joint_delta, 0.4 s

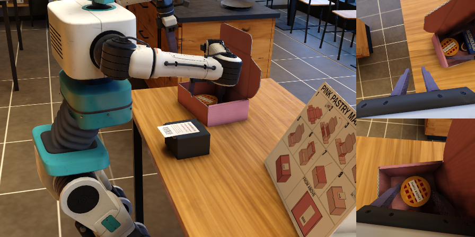R joints 79 11 -91 81 82 -62 -4, 499 97 824, 11 39 -91, 96 -27 0, 105. L joints 86 64 -73 116 85 -96 39, 452 294 958, 21 0 -98, -19 -98 -4, 40. Torso joints 319. Base. Camera -296 -1344 1511, 39 82 -43, 91 -42 1

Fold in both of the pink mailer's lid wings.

R573509529524560446513500 L524418501369524468223519 T497 B500500500
